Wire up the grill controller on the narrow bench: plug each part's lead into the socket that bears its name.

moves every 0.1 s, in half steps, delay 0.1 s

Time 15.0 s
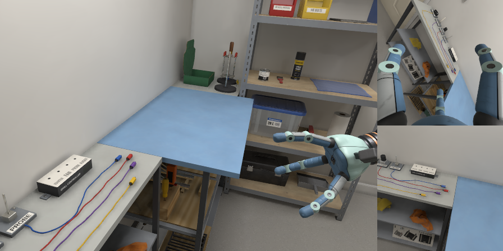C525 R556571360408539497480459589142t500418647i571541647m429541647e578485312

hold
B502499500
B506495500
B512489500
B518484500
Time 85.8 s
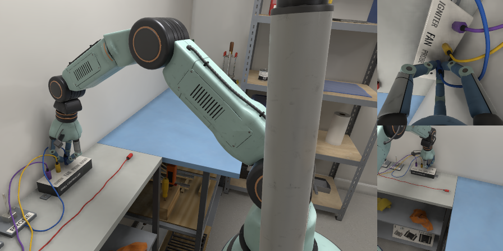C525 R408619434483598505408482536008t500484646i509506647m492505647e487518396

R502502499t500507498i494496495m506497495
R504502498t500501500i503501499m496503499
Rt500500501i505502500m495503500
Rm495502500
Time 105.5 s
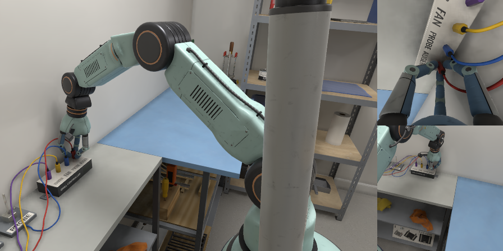C525 R411620444483598501408483537013t500486647i513508647m488507647e488520401

Rt500520489i478487485m521488485
Rt500530481i467481472m532481472
Rt500532478i464479467m535480467
Rm535480468
Ri465479468
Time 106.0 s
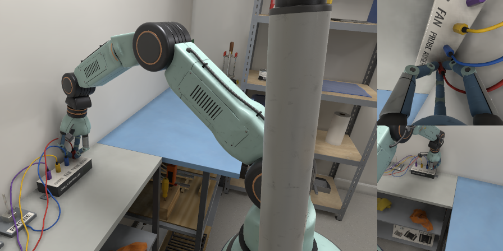C525 R411620444483599501408484537008t500489646i511507646m490506646e488520401

Rt500530479
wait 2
R502502499502500508500
R504506498502500514500
R504508498
R502512499
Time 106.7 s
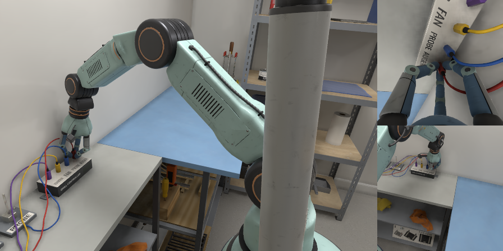C525 R412620443478598502409479536008t500490646i511507646m490506646e490518401

R499518498
R499524498
R499526498
R497524499
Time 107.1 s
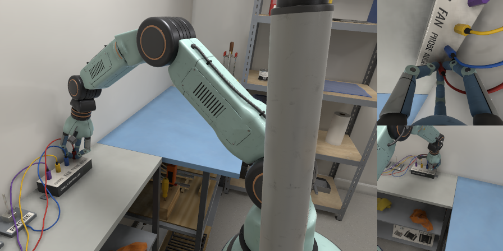C525 R412622443476597502410477536008t500490645i511508646m490507646e490518401

hold
hold
R499516498
R499508498
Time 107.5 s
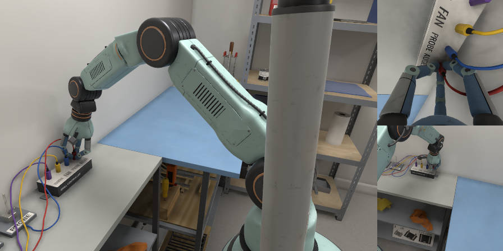C525 R412622443476597502410477536008t500490645i511508646m490507646e490518401

R499502498
R499500498500500500500
R500498500
hold
